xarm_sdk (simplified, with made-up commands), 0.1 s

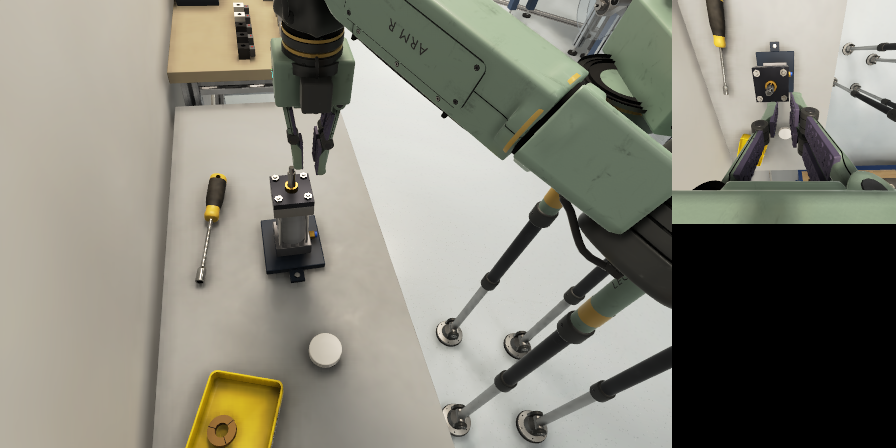R 627 113 224, 0 -1 -100, -96 -28 0, 15. Base. Camera 575 513 584, 1 -63 -78, -99 -11 8
arm.set_servo_cartesian([626.7, 112.9, 224.1, 179.8, -0.3, -73.8])
arm.set_gripper_position(108)
base.move(0.0, 0.0, 0.0)

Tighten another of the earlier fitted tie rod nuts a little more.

arm.set_servo_cartesian([629.5, 103.8, 226.1, 179.8, -0.3, -47.8])
base.move(-0.1, 0.0, 0.0)
